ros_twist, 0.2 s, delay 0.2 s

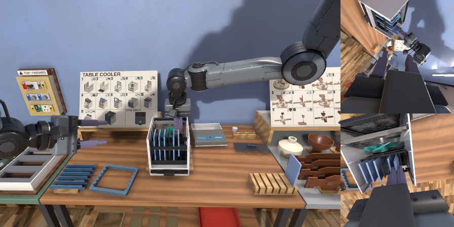R 455 -62 212, 14 -11 -98, -59 -81 1, 4. L 404 246 323, 14 -92 -35, 33 -29 90, 44. Base. Camera -100 330 608, 76 -48 -44, -55 -83 -3

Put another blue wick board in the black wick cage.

right_twist: {linear: {x: 0.001, y: 0.000, z: -0.044}, angular: {x: 0.00, y: 0.00, z: 0.00}}
right_gripper: {position: 0.000}
left_twist: {linear: {x: 0.000, y: 0.000, z: 0.000}, angular: {x: 0.00, y: 0.00, z: 0.00}}
left_gripper: {position: 0.044}
cmd_vel: {linear: {x: 0.000, y: 0.000}, angular: {z: 0.00}}
